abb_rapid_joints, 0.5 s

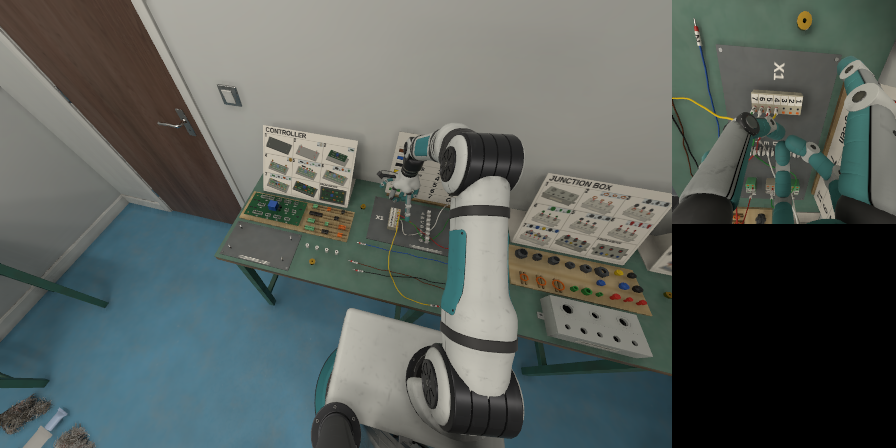R joints -10 52 79 0 49 60, 687 112 992, 0 0 -100, 64 -77 0, 4, tips 0 -11 140, 91 -30 143, 7 7 135, -7 7 135, -95 -31 143. Torso joints 827. Base. Camera 12 206 1760, 53 14 -83, 25 -97 0
MoveAbsJ [-10.1,52.0,78.9,0.0,48.8,60.0], vmax, fine, tool0;
g_MoveTo 3.9;
Set_thumb [0.0,-11.4,139.9];
Set_index [91.3,-29.6,143.2];
Set_middle [6.6,6.6,135.0];
Set_ring [-6.5,6.5,134.9];
Set_little [-95.4,-31.0,143.0];
Set_torso [826.8];
Set_base [0.0,0.0,0.0];

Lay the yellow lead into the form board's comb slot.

g_MoveTo 8.0;
Set_thumb [0.0,-11.3,139.9];
Set_index [69.7,-22.4,150.5];
Set_middle [7.5,10.1,141.4];
Set_ring [-7.6,9.9,141.4];
Set_little [-92.9,-30.2,144.6];
Set_base [-0.1,-0.2,0.0];
